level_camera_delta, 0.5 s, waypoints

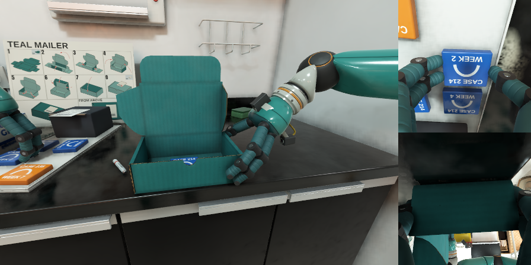R 54 155 289, -73 67 -13, 17 0 -98, 112, tips 0 -66 147, 12 61 148, -12 65 148. L -408 161 309, -1 100 5, -100 -1 -5, 55, tips 0 39 145, 12 -34 146, -12 -34 146. Base. Head -3 20. Camera 183, 0 34 94, 100 0 0

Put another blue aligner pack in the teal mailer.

R500500500500500500485t500521504i500475502m500483504 L513457495500500499484t500480496i500511498m500512498 B500500500
